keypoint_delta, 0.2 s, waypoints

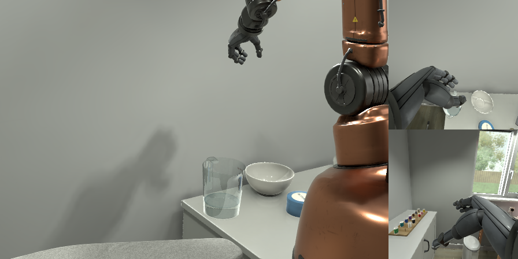R 795 453 1468, 5 57 82, 92 -35 19, 81, tips 13 -10 103, 18 89 104, 3 90 105, -11 90 102. L 163 370 1662, 46 77 44, 84 -22 -50, 30, tips 13 -18 105, 18 -60 106, 3 -61 105, -11 -61 102. Camera 1632, 1 33 94, 100 -4 0

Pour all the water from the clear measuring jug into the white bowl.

R500500500 L488525514493515475500518467i500502500m500501500r500502500
